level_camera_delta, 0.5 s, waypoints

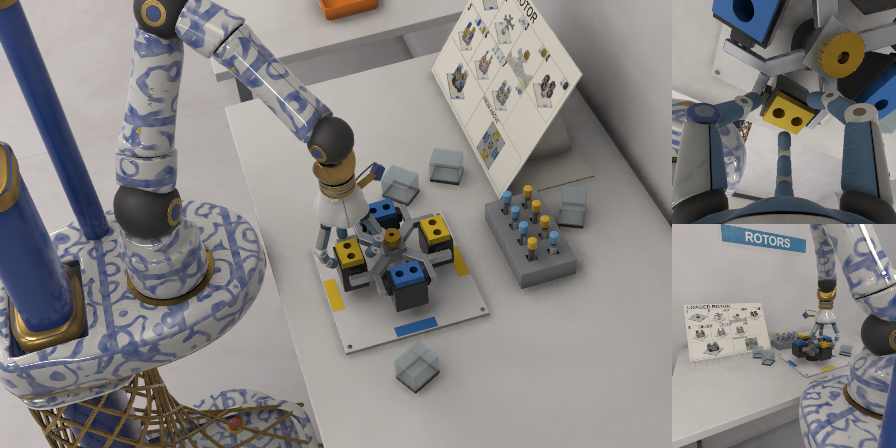R -129 1343 1197, 1 100 -1, 27 -1 -96, 59, tips 0 -37 146, 33 19 146, -33 19 146. Base. Camera 2358, -8 73 68, 99 11 0

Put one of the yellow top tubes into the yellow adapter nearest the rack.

R501481500500500500493t500504500i495497500m506497500
